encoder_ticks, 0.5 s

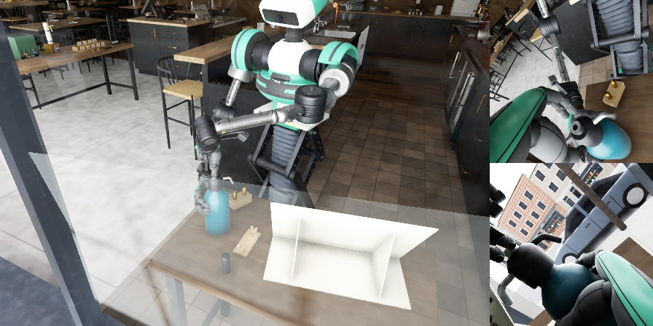R joints 20 11 -42 65 -21 22 130, 519 77 126, 10 99 0, 99 -10 0, 87, tips 16 -10 124, 21 93 126, 4 93 126, -12 92 122, -27 96 107. L joints 84 14 -86 43 119 -96 -105, 522 70 244, 0 0 -100, 70 71 0, 51, tips 15 -14 124, 24 -79 125, 6 -80 125, -10 -43 56, -22 -42 51. Torso joints 376. Base. Camera 1123 704 802, -66 -55 -52, -65 76 2
2276,2178,1571,2787,1807,2301,3532,87,16,-10,124,21,93,126,4,93,126,-12,92,122,-27,96,107,3002,2212,1067,2539,3403,953,854,51,15,-14,124,24,-79,125,6,-80,125,-10,-43,56,-22,-42,51,376,0,0,2048

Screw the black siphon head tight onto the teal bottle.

2278,2178,1569,2786,1808,2300,3537,72,15,0,126,21,85,127,4,92,126,-12,89,122,-27,94,108,3011,2511,1016,3029,3244,1452,1663,53,15,-12,124,23,-81,125,6,-80,125,-10,-41,62,-21,-39,59,375,0,0,2048
